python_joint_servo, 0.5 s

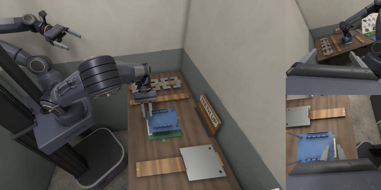R joints 56 41 51 108 103 -89 158, 349 -431 961, -32 -44 -84, -81 59 0, 24. L joints -14 -39 7 140 39 37 109, 263 61 1241, 53 -74 -43, -84 -52 -14, 110. Torso joints 582. Base. Camera 95 -754 1508, 42 57 -70, 75 -66 -8
right.servo_j([0.972, 0.711, 0.886, 1.884, 1.803, -1.552, 2.761])
right.gripper.move(0.024)
left.servo_j([-0.250, -0.673, 0.125, 2.452, 0.687, 0.646, 1.897])
left.gripper.move(0.110)
torso.move(0.582)
base.move(0.000, 0.000, 0.000)

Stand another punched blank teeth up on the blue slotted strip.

right.servo_j([0.782, 0.902, 1.020, 1.680, 1.966, -1.688, 2.339])
right.gripper.move(0.031)
left.servo_j([-0.251, -0.673, 0.124, 2.453, 0.688, 0.645, 1.896])
